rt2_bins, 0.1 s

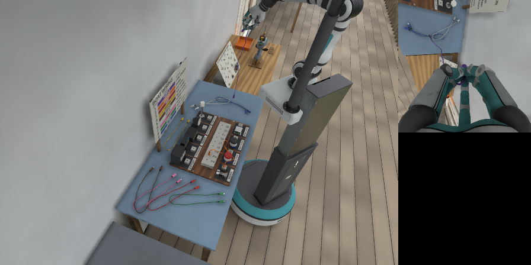R 508 101 1484, 40 30 -87, 91 -17 37, 1, tips 0 -8 144, 8 -3 144, 5 7 145, -5 8 145, -9 -3 145. Base. Camera -631 1116 2196, 55 -35 -76, -49 -87 4

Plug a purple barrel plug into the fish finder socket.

0 128 128 128 128 128 128 227 128 128 128 128 128 128 128 128 128 128 128 128 128 128 128 128 128 128
